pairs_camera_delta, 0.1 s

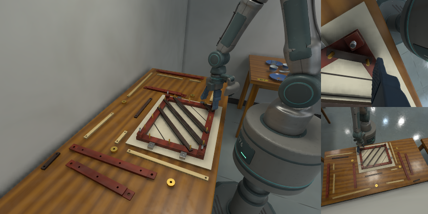R 283 -2 925, 5 90 43, 39 38 -84, 90. Base. Camera 576, 2 -83 -56

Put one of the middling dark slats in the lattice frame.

position x=+0 y=-7 z=-4 rotation rx=-0.1 ry=+0.0 rz=+0.0 | base forward=+0 left=+0 turn_left=+0.0
